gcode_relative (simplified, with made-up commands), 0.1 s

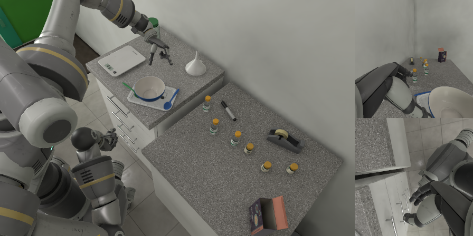R 244 202 56, 11 90 -42, 3 -43 -90, 26, tips 13 20 105, 18 59 106, 4 59 105, -11 59 102, -23 60 92. L 397 515 162, 7 -70 -71, -96 15 -24, 60, tips 12 10 103, 13 -88 104, 6 -36 63, -8 -34 58, -18 -32 50. Camera 514 -261 862, -3 57 -82, 100 8 2

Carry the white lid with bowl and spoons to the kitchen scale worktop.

T1 G91 G1 X0.0 Y0.0 Z0.0 A0.0 B0.0 C0.0 S26.4
T2 G91 G1 X-5.7 Y-0.2 Z-0.2 A1.1 B0.7 C1.5 S48.5
T2 M100 (thumb) -0.1 -3.9 0.0
T2 M100 (index) 0.0 4.0 0.0
